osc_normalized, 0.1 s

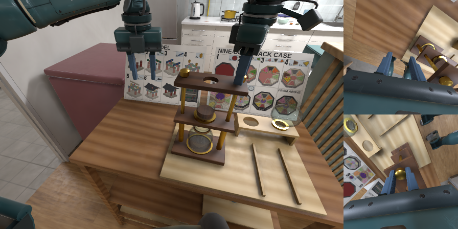R 499 -66 316, 0 0 -100, -95 31 0, 25. L 503 196 292, 0 0 -100, 23 -97 0, 42. Base. Camera 112 20 492, 75 18 -64, 23 -97 0

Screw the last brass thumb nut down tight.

[0.002, 0.000, 0.000, -0.002, -0.002, -0.007, 0.35, 0.000, 0.000, 0.000, 0.000, 0.000, 0.000, 0.23, 0.000, 0.000, 0.000]
